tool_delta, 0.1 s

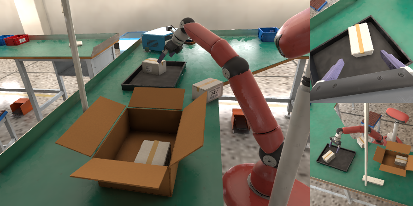R 34 371 1214, -50 79 36, 58 0 81, 110. Camera 475, -3 47 88, 100 7 0

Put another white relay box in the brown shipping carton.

R501505504499500501500
